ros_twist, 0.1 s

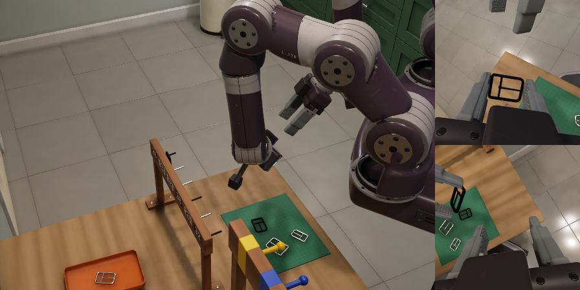R 354 -69 199, 46 37 -81, 57 -82 -6, 61. L 365 46 186, 17 -73 -66, -90 16 -41, 48. Base. Camera -24 962 1043, 37 -66 -65, -87 -49 0

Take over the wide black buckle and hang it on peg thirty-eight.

right_twist: {linear: {x: -0.015, y: 0.075, z: 0.034}, angular: {x: 0.09, y: -0.10, z: 0.33}}
right_gripper: {position: 0.061}
left_twist: {linear: {x: 0.016, y: 0.026, z: 0.065}, angular: {x: -0.14, y: -0.36, z: -0.62}}
left_gripper: {position: 0.034}
cmd_vel: {linear: {x: 0.000, y: 0.000}, angular: {z: 0.00}}
